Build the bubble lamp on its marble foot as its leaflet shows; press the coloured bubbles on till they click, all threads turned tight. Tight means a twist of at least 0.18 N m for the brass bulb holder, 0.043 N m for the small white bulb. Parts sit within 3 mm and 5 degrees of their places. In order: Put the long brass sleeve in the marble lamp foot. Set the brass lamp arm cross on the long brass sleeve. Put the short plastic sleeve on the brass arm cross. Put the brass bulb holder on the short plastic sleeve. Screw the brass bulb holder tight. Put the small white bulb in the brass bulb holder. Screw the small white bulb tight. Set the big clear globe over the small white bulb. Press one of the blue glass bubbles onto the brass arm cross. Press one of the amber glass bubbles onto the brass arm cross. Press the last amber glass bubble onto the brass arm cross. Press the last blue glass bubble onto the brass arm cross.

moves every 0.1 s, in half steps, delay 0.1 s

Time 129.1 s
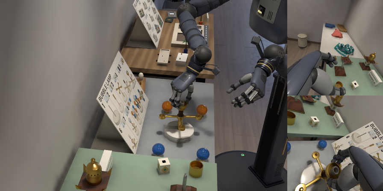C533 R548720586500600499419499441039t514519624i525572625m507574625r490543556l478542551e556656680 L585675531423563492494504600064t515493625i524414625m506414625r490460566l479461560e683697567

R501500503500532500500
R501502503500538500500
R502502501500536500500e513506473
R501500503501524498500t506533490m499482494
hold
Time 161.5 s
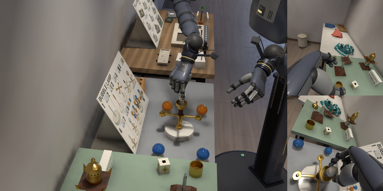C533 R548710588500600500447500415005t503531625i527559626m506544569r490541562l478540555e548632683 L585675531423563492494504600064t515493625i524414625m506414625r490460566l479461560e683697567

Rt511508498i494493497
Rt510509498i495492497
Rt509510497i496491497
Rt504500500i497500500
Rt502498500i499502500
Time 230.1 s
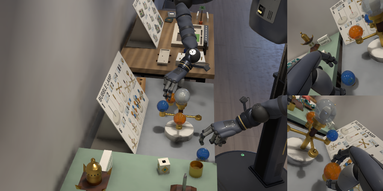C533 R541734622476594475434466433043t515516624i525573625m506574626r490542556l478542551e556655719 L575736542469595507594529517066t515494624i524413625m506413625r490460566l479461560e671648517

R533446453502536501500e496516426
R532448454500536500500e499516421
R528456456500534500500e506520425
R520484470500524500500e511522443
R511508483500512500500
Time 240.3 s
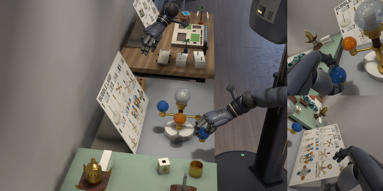C533 R514694657468594488452473417066t515506624i524587626m506587626r490540566l479539559e564620752 L568732558466594502588531537043t515483624i525426625m505425625r490458556l478458551e661657521

L499454578500466500500
L497458577500466500500
L497462574500466500500
L497470567498470499500e436548561
L499492545498480499500e455532547
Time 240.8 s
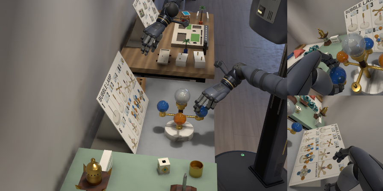C533 R514694657468594488452473417066t515506624i524587626m506587626r490540566l479539559e564620752 L568720579467594492571530563043t516483624i525426625m505425625r490458556l478458551e647670532

L499512523500488500500
L500514507
hold
hold
hold
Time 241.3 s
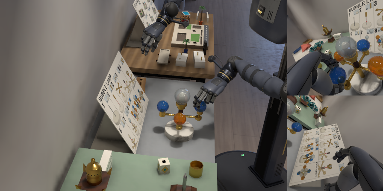C533 R514694657468594488452473417066t515506624i524587626m506587626r490540566l479539559e564620752 L568721585469594488565530570043t516483624i525426625m505425625r490458556l478458551e641675540

hold
L499504502
L499510502502500501500
L499512502502500504500
L498510499
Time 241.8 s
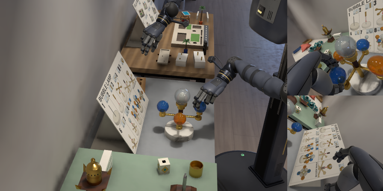C533 R514694657468594488452473417066t515506624i524587626m506587626r490540566l479539559e564620752 L568722586468594489565530570043t516483624i525426625m505425625r490458556l478458551e641676540

L498510499
L500510500
L502510501
L500510500
L500510500
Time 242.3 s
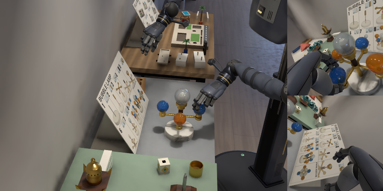C533 R514694657468594488452473417066t515506624i524587626m506587626r490540566l479539559e564620752 L568725586467594489564531570043t516483624i525426625m505425625r490458556l478458551e642677540

L500512500
L500516500
L501520498
L501524498t503461487i496521494m501520493r500499500
L501528498
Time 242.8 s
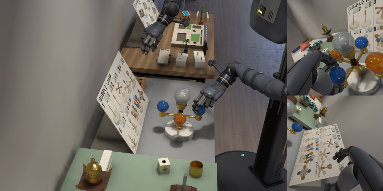C533 R514694657468594488452473417066t515506624i524587626m506587626r490540566l479539559e564620752 L567726586466593489564532570043t516483624i525425625m505425625r490458556l478458551e642677541

L501530498i498521495m500520493
L497502498500500500500
L497502498499500497500
L497504498
hold
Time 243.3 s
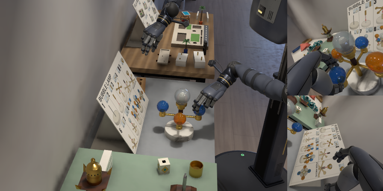C533 R514695657468594488452473417066t515506624i524587626m506587626r490540566l479539559e564620752 L568726586466593489564531571043t516483624i525425625m506424625r490457556l478458551e643678541

hold
hold
L498504499501500498500
L500500500
L500496500
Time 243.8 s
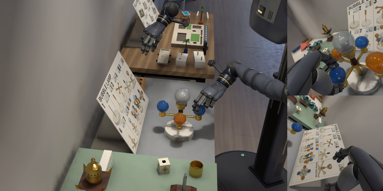C533 R514694657468594488452473417066t515506624i524587626m506587626r490540566l479539559e564620752 L568726586467594489563531571043t516483624i525425625m506424625r490457556l478458551e643678541

L500494500
L500492500498502499500
L500490500
hold
L500492500
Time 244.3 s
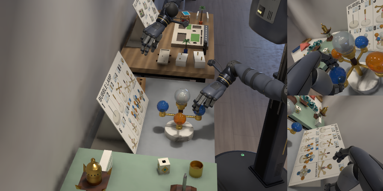C533 R513695657468594488452473417066t515506624i524587626m506587626r490540566l479539559e564620752 L568725586468594489564530570043t516483624i525426625m506425625r490457556l478458551e643678541

hold
L502498501
R502500501
hold
Lt503460486i497520495
L500500500
hold
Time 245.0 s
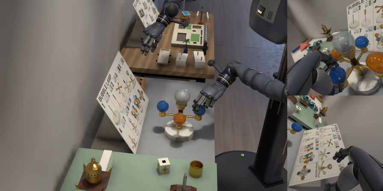C533 R514695657468594488452473417066t515506624i524587626m506587626r490540566l479539559e564620752 L567726585467594489564531570043t516483624i525426625m506425625r490457556l478458551e643678541

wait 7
Lt502477495i498511498m500511497
Lt500498500i500501500m500501500
Lt500501500i500499500m500499500
Lt500502500i500498500m500498500
Lt500502500i500497500m500497500
Lt500507500i500493500m500493500r500501502l500501501
Lt500510500i499489500m500489500r500503503l500501503
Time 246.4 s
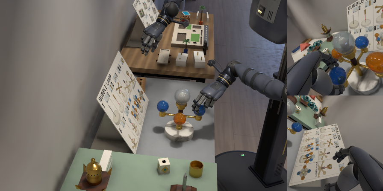C533 R514695657468594488452473417066t515506624i524587626m506587626r490540566l479539559e564620752 L567726585467594489564531570049t516486624i525423625m506422625r490457556l478458551e643678541

Lt500507500i499492500m500493500r500502506l501502506
Lt500502500r500501505l500501504
Lr500501504
Lr500500502l500500502
Lr500500502
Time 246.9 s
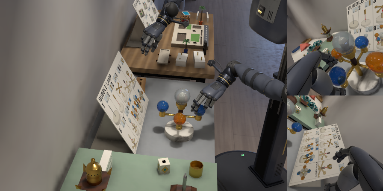C533 R514695657468594488452473417066t515506624i524587626m506587626r490540566l479539559e564620752 L567726585467594489564531570067t515494624i524413626m506413625r490460564l478460557e643678541

Lr500500502
Lr500500502l501500502
L502490501
L505468503
L511446509l500501501
L516432523e484494502
L524430537e473498511
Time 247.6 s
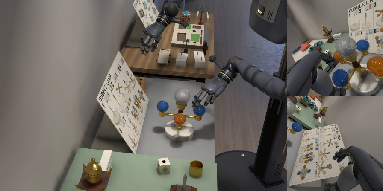C533 R514695657468594488452473417066t515506624i524587626m506587626r490540566l479539559e564620752 L569719586467594489564531570067t515494624i524413626m506413625r490460566l479461559e642677540

L528434552e465508527
L527442558e470522542
L520454554500500500500e509556566
L519464544e552588592
L520472532e560580592
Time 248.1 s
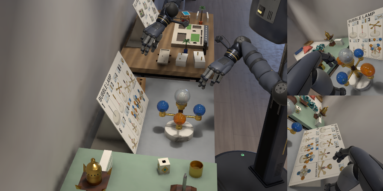C533 R513695657468594488452473417066t515506624i524587626m506587626r490540566l479539559e564620752 L575702600467594489565530570067t515494624i524413626m506413625r490460566l479461560e638682550

L517478525e543554576
L509486515e524528547
Le510510518
hold
hold
